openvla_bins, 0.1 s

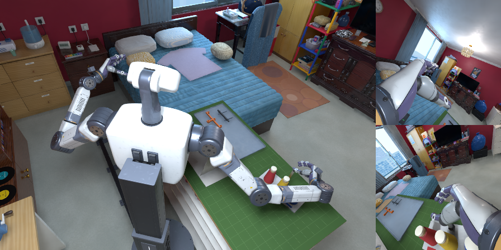R 598 227 1308, -54 -15 83, 80 -40 45, 34, tips 15 22 124, 24 71 125, 7 72 125, -10 40 65, -21 39 59. L -349 -331 1326, 94 -7 34, 18 93 -32, 96, tips 15 12 123, 21 -106 124, 4 -106 125, -13 -107 122, -28 -104 102. Base. Camera 1276, 3 -70 -71

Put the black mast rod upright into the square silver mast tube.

128 128 128 128 128 128 90 128 128 128 128 128 128 128 128 128 128 128 128 128 128 128 128 128 128 128 128 128 255 128 128 128 128 128 128 128 128 128 128 128 128 128 128 128 130 130 130
